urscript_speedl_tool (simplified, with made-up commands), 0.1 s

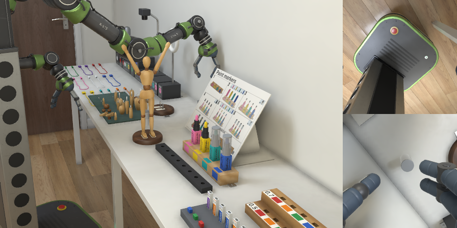R 165 487 1895, -6 99 -9, -99 -5 13, 45, tips 0 -31 146, 12 30 147, -12 30 146. L -512 666 1936, 0 100 0, 96 0 -29, 126, tips 0 75 145, 12 -74 147, -12 -74 147. Base. Camera 697, 0 34 94, 100 -1 0

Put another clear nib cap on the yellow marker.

right: speedl(in_tool([-0.082, 0.016, 0.192, 0.08, -0.18, -0.45]), a=5)
right: rq_move(165)
right: set_thumb([0.000, 0.000, 0.000])
right: set_index([0.000, 0.000, 0.000])
right: set_middle([0.000, 0.000, 0.000])
left: speedl(in_tool([0.000, 0.000, 0.000, 0.00, 0.00, 0.00]), a=5)
left: rq_move(0)
left: set_thumb([0.000, 0.000, 0.000])
left: set_index([0.000, 0.000, 0.000])
left: set_middle([0.000, 0.000, 0.000])
set_base([0.000, 0.000, 0.00])
